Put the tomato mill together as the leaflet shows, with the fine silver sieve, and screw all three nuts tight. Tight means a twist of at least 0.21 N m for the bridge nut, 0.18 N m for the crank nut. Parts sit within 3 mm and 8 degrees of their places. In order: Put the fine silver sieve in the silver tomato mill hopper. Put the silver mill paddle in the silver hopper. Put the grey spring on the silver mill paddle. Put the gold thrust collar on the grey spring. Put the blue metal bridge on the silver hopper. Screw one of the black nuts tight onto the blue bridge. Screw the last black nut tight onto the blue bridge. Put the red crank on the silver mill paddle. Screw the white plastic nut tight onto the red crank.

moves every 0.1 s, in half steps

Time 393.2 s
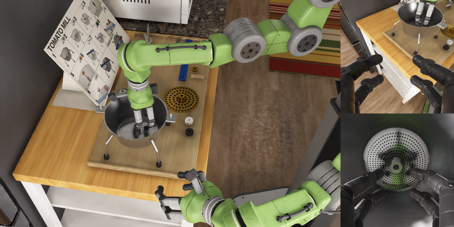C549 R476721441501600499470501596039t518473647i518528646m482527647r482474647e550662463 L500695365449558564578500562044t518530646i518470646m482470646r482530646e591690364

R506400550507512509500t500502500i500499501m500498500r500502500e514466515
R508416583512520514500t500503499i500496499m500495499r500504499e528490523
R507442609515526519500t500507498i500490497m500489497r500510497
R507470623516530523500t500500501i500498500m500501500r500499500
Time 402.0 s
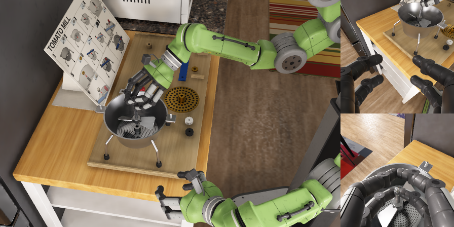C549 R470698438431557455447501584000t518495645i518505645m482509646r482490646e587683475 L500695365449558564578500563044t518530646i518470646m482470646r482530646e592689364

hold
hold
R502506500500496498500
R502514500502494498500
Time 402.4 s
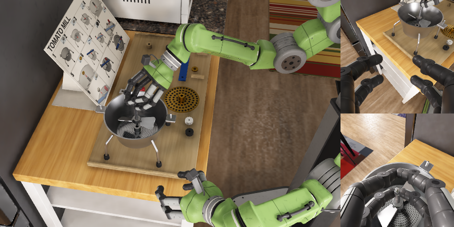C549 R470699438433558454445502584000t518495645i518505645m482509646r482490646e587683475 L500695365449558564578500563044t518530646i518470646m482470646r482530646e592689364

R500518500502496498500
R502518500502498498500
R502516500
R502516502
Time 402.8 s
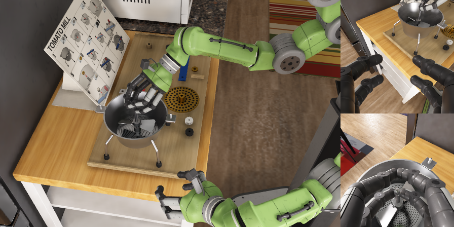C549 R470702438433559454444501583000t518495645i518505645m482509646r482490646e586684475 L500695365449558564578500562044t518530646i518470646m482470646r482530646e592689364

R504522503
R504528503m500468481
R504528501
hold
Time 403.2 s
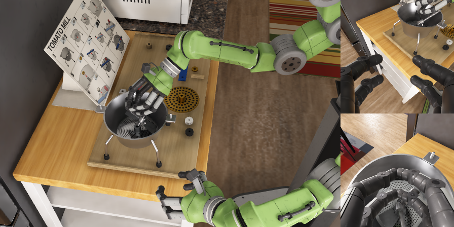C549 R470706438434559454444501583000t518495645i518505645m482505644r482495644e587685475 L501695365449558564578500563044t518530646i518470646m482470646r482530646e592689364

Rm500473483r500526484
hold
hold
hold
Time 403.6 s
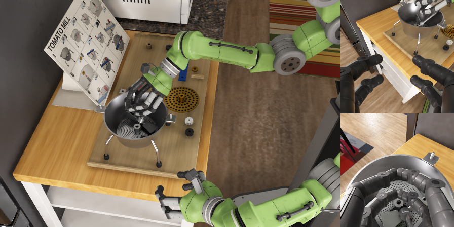C549 R470706438434559454444501583000t518495645i518505645m482505644r482495644e587685475 L500695365449558564578500562044t518530646i518470646m482470646r482530646e592689364

R504498503
R504498503
hold
hold
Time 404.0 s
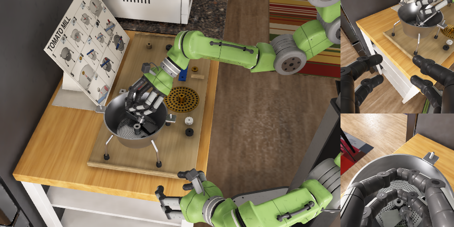C549 R470706438434559454444501583000t518495645i518505645m482505644r482495644e587685475 L500695365449558564578500563044t518530646i518470646m482470646r482530646e592689364

hold
hold
R505498505509496495500t500516491i500475485m500476486r500524487
R507498509518492489500t500508496i500487493m500487494r500512494
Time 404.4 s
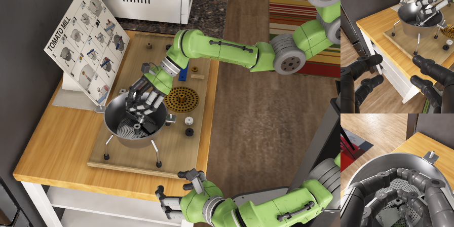C549 R471706439436563456442499582000t518495645i518505645m482505645r482495644e587684475 L500695365449558564578500562044t518530646i518470646m482470646r482530646e592689364

R508500514528488480500t500495501i500503500m500503501r500497501
R511502518535482474500t500494501i500506501m500506501r500494502
R513502520542478469500t500489501i500511501m500511501r500489502
R516504523543476465500t500496501i500505501m500505501r500495501
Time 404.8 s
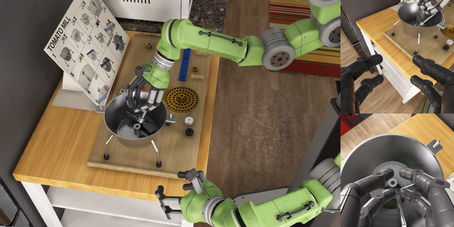C549 R473708443455583468431490572011t518486646i518513646m482513646r482487646e577678474 L500695365449558564578500563044t518530646i518470646m482470646r482530646e592689364

R518506525539474464500t500494501i500508501m500508501r500493501
R518508527534476467500t500495500r500494500
R516510523525482474500i500505500m500505500r500495500
R515510517517488483500
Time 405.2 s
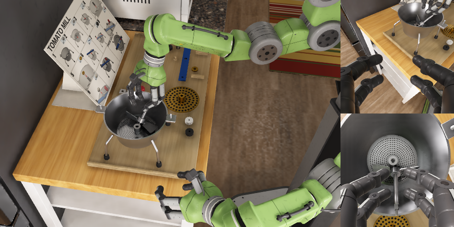C549 R477710448478596482419492558022t518481647i518518647m482519647r482481647e565671471 L500695365449558564578500563044t518530646i518470646m482470646r482530646e592689364

R511504508510494492500
R506500503503498496500
hold
hold
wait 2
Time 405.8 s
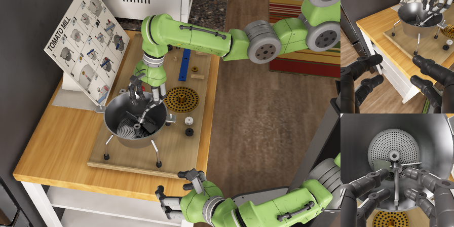C549 R478711449481597484418493556023t518481646i518519646m482519647r482481647e564669471 L500695365449558564578500563044t518530646i518470646m482470646r482530646e592689364

R500500500
R498502500
hold
hold
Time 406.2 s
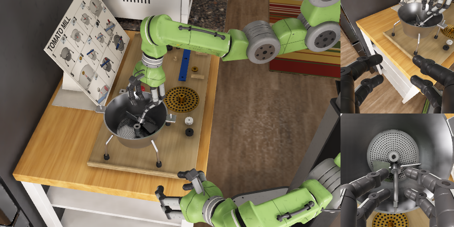C549 R477711449481597484418493556023t518481646i518519646m482519647r482481647e563669471 L500695365449558564578500563044t518530646i518470646m482470646r482530646e592689364

hold
R506514503
R508528503502500502500
R506530503
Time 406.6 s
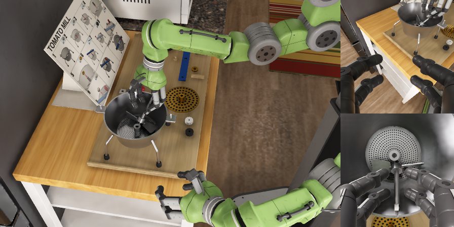C549 R478715449480597485418492556023t518481646i518519646m482519647r482481647e564671471 L500695365449558564578500562044t518530646i518470646m482470646r482530646e592689364

R502520500
R502510500
hold
hold
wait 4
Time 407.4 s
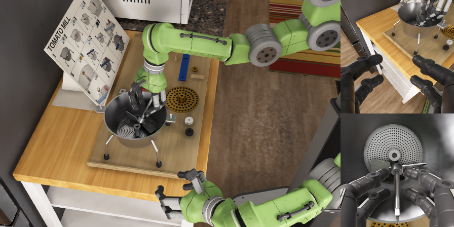C549 R478717449480597485418492556023t518481646i518519646m482519647r482481647e565672471 L500695365449558564578500562044t518530646i518470646m482470646r482530646e592689364

Rt500505500i500495500m500495500r500505500
hold
R504498501t500505500i500495500m500495500r500505500
Rt500505500i500495500m500495500r500505500
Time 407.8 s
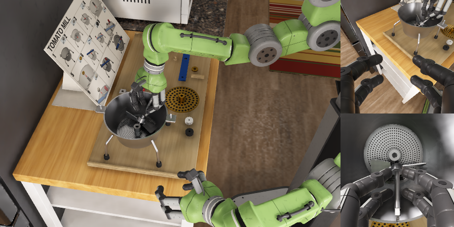C549 R478717449480597485418492556012t518486646i518514647m482514647r482486647e565672471 L500695365449558564578500562044t518530646i518470646m482470646r482530646e592689364

Rt500505500i500495500m500495500r500505500
Rt500505500i500495500m500495500r500505500
Rt500505500i500495500m500499500r500503500
Rt500505500i500495500r500500499
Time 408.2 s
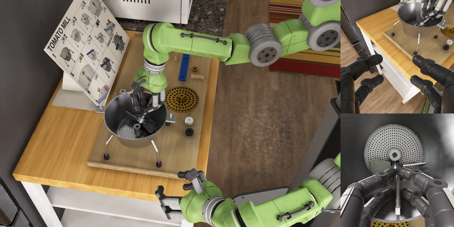C549 R478717449480597485418492556001t518492647i518509647m482512647r482489647e565672471 L500695365449558564578500562044t518530646i518470646m482470646r482530646e592689364

Rt500504500i500495500m500500499r500500499
Rt500503498i500495497m500492497r500508497
Rt500507495i500487493m500484493r500516493
Rt500513492i500480488m500477489r500523489
Rt500514493i500480489m500476488r500524488
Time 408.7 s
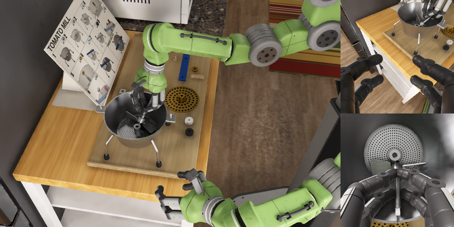C549 R478717449480597485418492556000t518495645i518506645m482511646r482490646e565672471 L500695365449558564578500562044t518530646i518470646m482470646r482530646e592689364

Rt500513493
hold
hold
R500496500502500498500
R499492496507498495500
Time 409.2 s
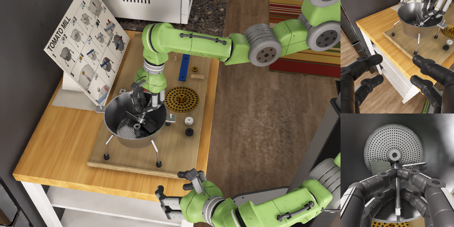C549 R478717449481597486418492556000t518495645i518505645m482510646r482490646e565672471 L500695365449558564578500563044t518530646i518470646m482470646r482530646e592689364

R497486493511494494500
R494482489516492493500
R492480486518492489500
R493478484520492487500
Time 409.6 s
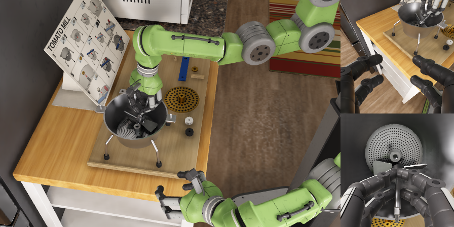C549 R476714447488599497414491550000t518495645i518505645m482510646r482490646e559668467 L500695365449558564578500563044t518530646i518470646m482470646r482530646e592689364

R491478482525490486500
R491478482527488486500
R491480480527488486500
R492482478527488484500
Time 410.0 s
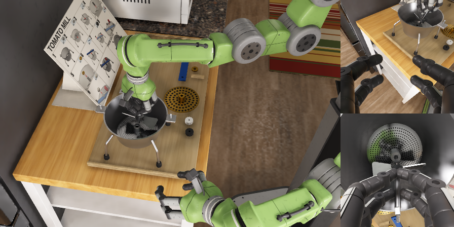C549 R474710443497599513410492543000t518495645i518505645m482510646r482490646e549660460 L500695365449558564578500563044t518530646i518470646m482470646r482530646e592689364

R490486478527488484500
R490488478527488484500e449468453
R492494478527488484500
R493496481525488486500
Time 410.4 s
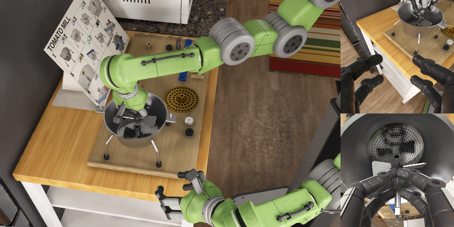C549 R472709439508593536405496532000t518495645i518505645m482510646r482490646e538652450 L500695365449558564578500563044t518530646i518470646m482470646r482530646e592690364

R495498483522490490500
R496500485518490491500
R498500487516492491500
R499498492513494494500
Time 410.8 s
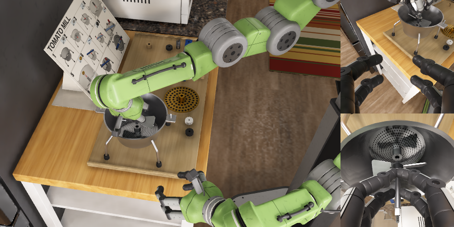C549 R471709436513586549403500526000t518495645i518505645m482510646r482490646e532647442 L500695365449558564578500563044t518530646i518470646m482470646r482530646e592690364

R501498494509496497500
R502498498504498499500
hold
hold
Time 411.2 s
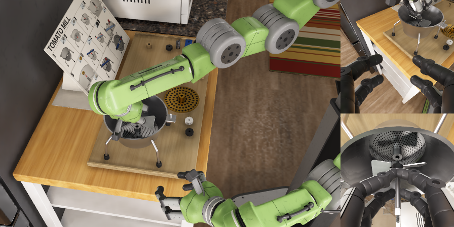C549 R471709435513584552403500524000t518495645i518505645m482510646r482490646e530645440 L500695365449558564578500563044t518530646i518470646m482470646r482530646e592690364

hold
hold
hold
hold
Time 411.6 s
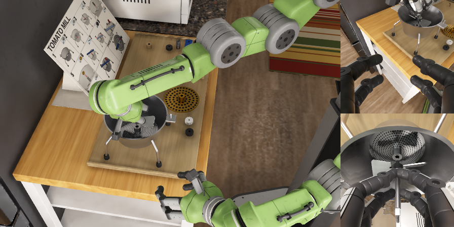C549 R470709435513585552403500524000t518495645i518505645m482510646r482490646e530646440 L500695365449558564578500562044t518530646i518470646m482470646r482530646e592690364

hold
R502500502498504500500
R500502500496508499500
R500504500496508499500
R502508502498506500500
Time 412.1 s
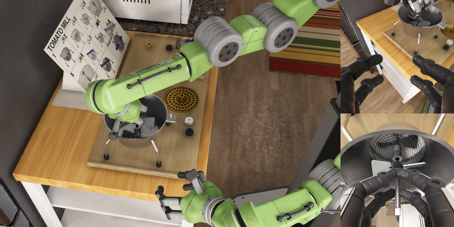C549 R470709435515585550404501528000t518495645i518505645m482510646r482490646e528644440 L500695365449558564578500563044t518530646i518470646m482470646r482530646e592690364

R504510503
R504508503500500500500
R504510503
R504512503
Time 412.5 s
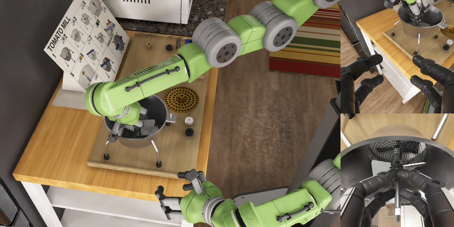C549 R470712435516585549404501529000t518495645i518505645m482510646r482490646e527645440 L500695365449558564578500563044t518530646i518470646m482470646r482530646e592690364

R504514503
R504512503
R504508503
hold
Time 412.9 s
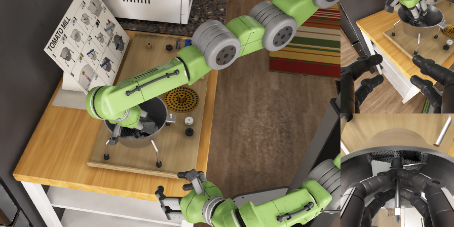C549 R470715435516585549404501529000t518495645i518505645m482510646r482490646e527647440 L500695365449558564578500563044t518530646i518470646m482470646r482530646e592690364

hold
hold
hold
hold
R505498505
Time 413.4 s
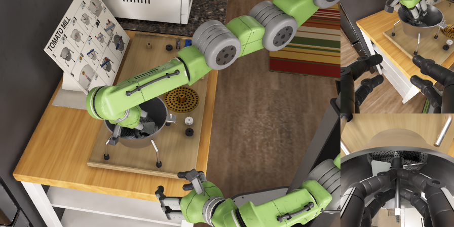C549 R470715435516585549404501529000t518495645i518505645m482510646r482490646e527647440 L500695365449558564578500562044t518530646i518470646m482470646r482530646e592690364

hold
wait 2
Rt500510495i500484491m500480490r500520490
Rt500499498i500496496m500492495r500508495
R504498503t500487501i500511501m500506500r500493500e500504500
